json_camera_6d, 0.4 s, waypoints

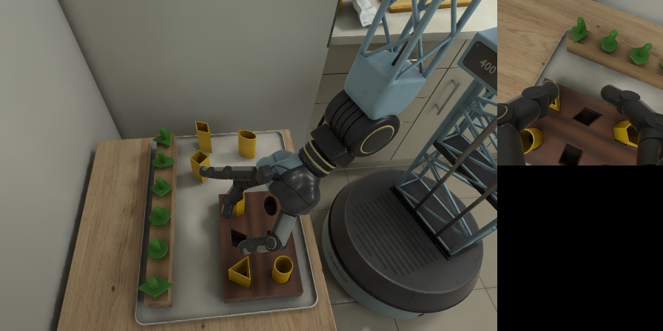R -17 112 588, -67 64 38, -45 -75 49, 51, tips 0 -38 176, 30 121 161, 0 36 178, -30 124 157. Camera 709, 2 -58 -81
{"arm": {"position": [-0.017, 0.112, 0.588], "rotation": [-0.595, -0.157, -0.788, -0.447, -0.750, 0.487], "gripper": 0.051, "thumb": [0.000, -0.038, 0.176], "index": [0.030, 0.121, 0.161], "middle": [0.000, 0.036, 0.178], "ring": [-0.030, 0.124, 0.157]}}

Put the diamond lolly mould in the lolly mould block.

{"arm": {"position": [-0.060, -0.008, 0.661], "rotation": [-0.691, -0.345, -0.634, -0.098, -0.825, 0.556], "gripper": 0.051, "thumb": [0.000, -0.038, 0.176], "index": [0.030, 0.124, 0.158], "middle": [0.000, 0.036, 0.178], "ring": [-0.030, 0.125, 0.157]}}
